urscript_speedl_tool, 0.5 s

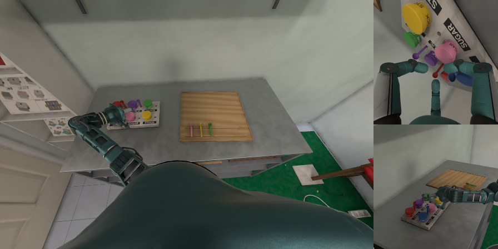R -359 573 455, 6 69 72, -93 29 -20, 36, tips 0 -26 137, 23 13 137, -23 13 137. Base. Camera 689, 0 84 54, 100 0 0

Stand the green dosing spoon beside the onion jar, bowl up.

speedl(in_tool([0.068, -0.248, 0.080, -0.10, 0.94, -0.04]), a=5)
rq_move(193)
set_thumb([0.000, 0.000, 0.000])
set_index([0.000, 0.000, 0.000])
set_middle([0.000, 0.000, 0.000])
set_base([0.000, 0.000, 0.000])
